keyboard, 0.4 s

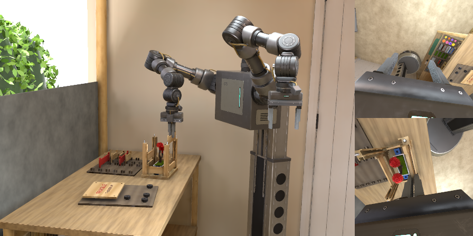R -22 406 2070, 0 100 0, 97 0 -24, 5. L 380 236 1418, 1 100 0, -100 1 7, 80. Base. Camera 618, 0 15 99, 100 -2 0

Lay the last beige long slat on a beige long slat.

R> f64 x5
